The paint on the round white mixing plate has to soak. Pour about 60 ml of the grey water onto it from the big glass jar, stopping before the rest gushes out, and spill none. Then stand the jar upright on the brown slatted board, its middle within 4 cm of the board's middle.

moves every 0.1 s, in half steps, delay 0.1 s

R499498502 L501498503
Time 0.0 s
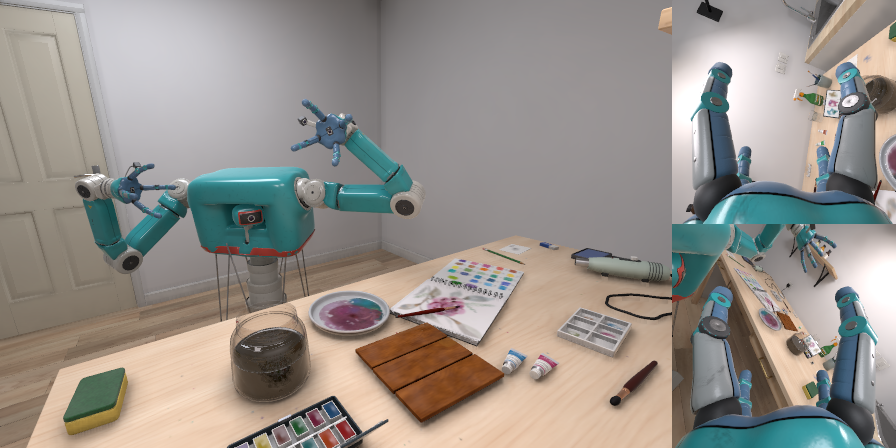C514 R369527475597506478478503402126t500427623i572500623m500572623r428500623e308590514 L494494437475507404412541526126t500573623i573500623m500427623r427500623e557543491

R501492503e488490507 L501492503
R501478503e471468519 L501478503e496486494
R501462503e463446526 L500462504e494474490
R501450503e464436525 L500450504e495460493
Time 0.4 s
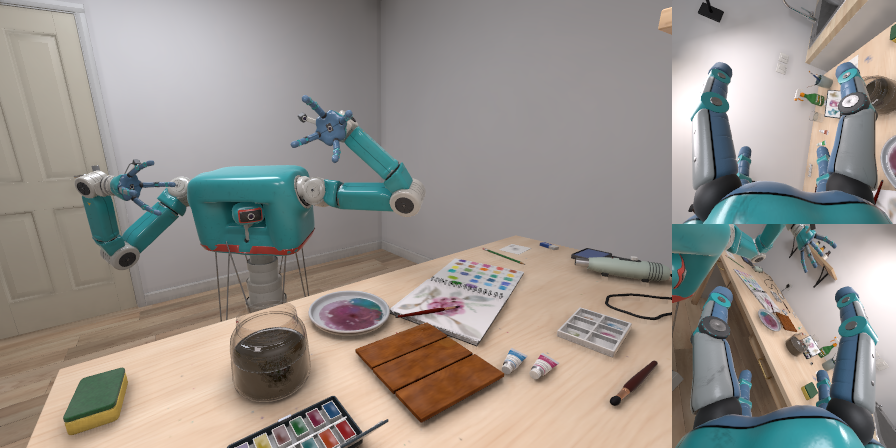C514 R369522476597506478478503402126t500427623i572500623m500572623r428500623e303583517 L494489438475506404412541526126t500573623i573500623m500427623r427500623e556539490

R501444503e467432517 L499444502e496452494
R499452502e479442516 L499452502e497458496
R499458502e485448517 L499456502e496464498
R502460501e487450518 L500458500e497466496
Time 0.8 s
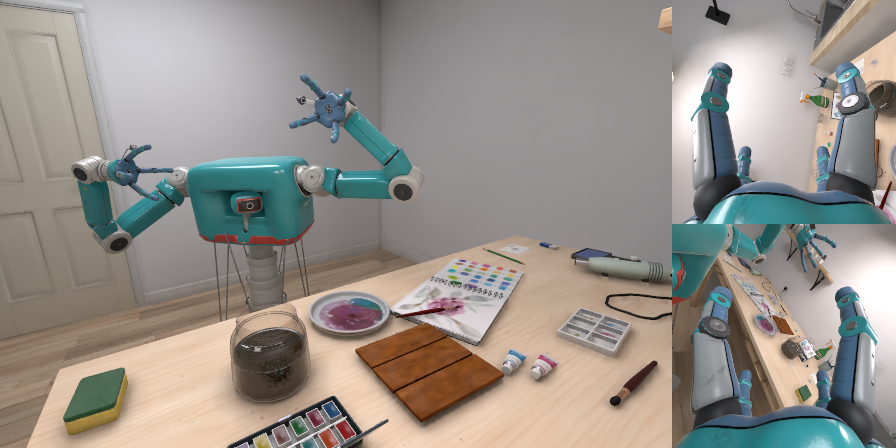C514 R369512476597506478478503402126t500427623i572500623m500572623r428500623e297569521 L494478438475506403412541526126t500573623i573500623m500427623r427500623e555529489

R500462500e487450518 L500460500e495468496
R498468499e488456521 L500470500e494478495
R500482500e489470517 L498484499e495492493
Re493488510 Le496500494
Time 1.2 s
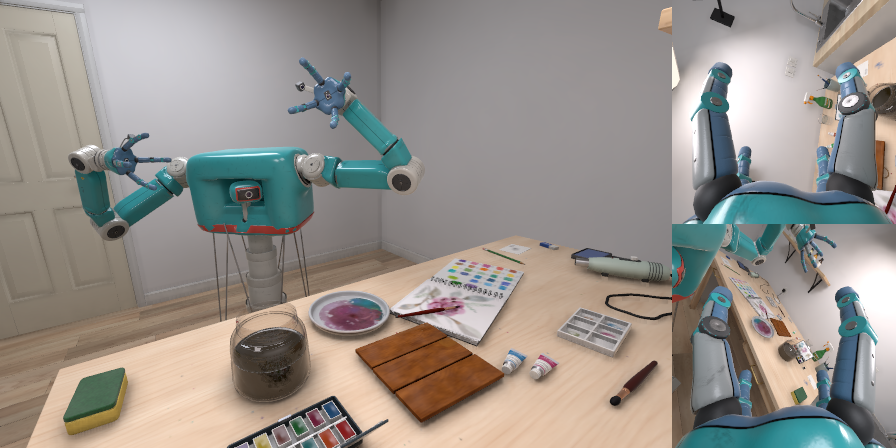C514 R369506475597506478478503403126t500427623i572500623m500572623r428500623e295560525 L494472438475506403412541526126t500573623i573500623m500427623r427500623e554524487

L500498500
hold
R501496503
hold
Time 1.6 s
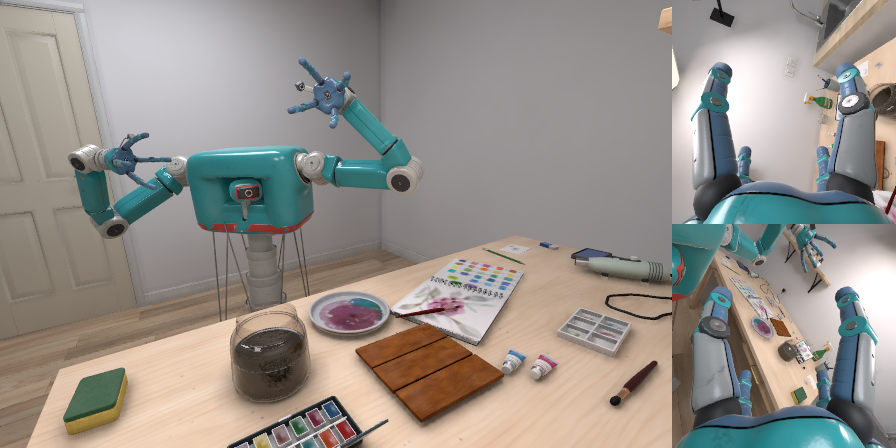C514 R369506475597506478478503403126t500427623i572500623m500572623r428500623e294560525 L494473437475507403412541526126t500573623i573500623m500427623r427500623e554524487

Li502500499r498500499
Li509500496r491500496
Li514500492r486500492
Li516500491r484500491
